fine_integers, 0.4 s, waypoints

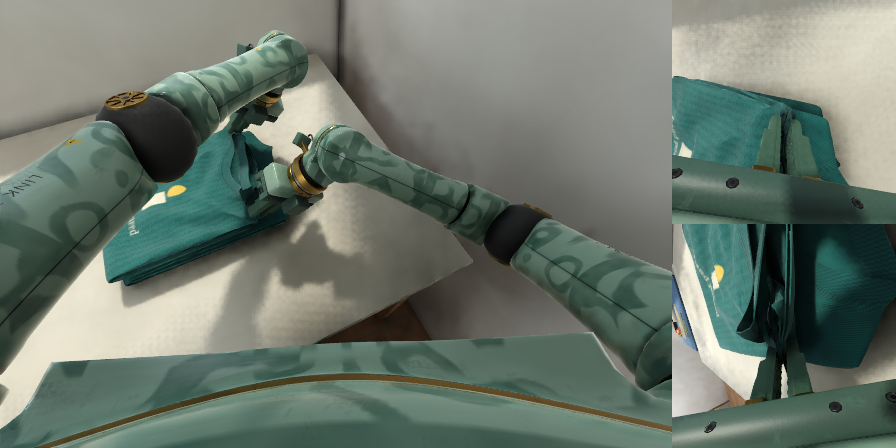R 416 133 869, -7 76 -65, 28 -61 -74, 8. L 640 205 871, 5 66 -75, 33 -72 -61, 8. Base. Camera 148 -3 1310, 46 -2 -89, -5 -100 0
41565,13324,86884,-22494,-3571,-734,765,64031,20510,87127,-24000,-3814,-2147,820,0,0,0

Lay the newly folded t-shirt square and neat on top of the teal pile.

41555,13125,86884,-22585,-3570,-718,404,64220,20301,87127,-24088,-3847,-2148,811,-37,46,-1
